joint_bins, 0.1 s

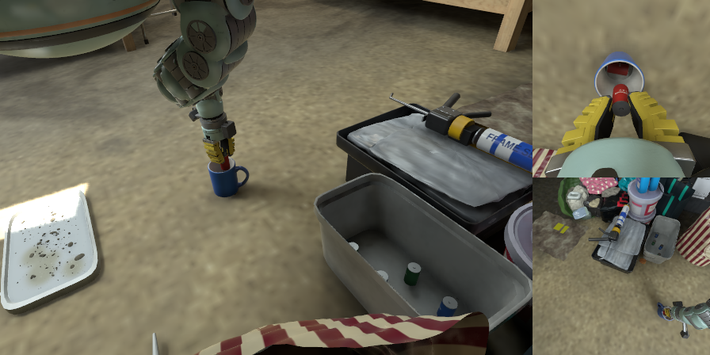R joints -81 1 -28 16 -61 -27 121, 85 255 134, 7 -1 -100, 30 95 1, 17. Torso joints 60. Camera 445 -448 658, -25 74 -62, 96 26 -8

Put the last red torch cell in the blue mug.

130 128 130 126 130 129 131 19 128
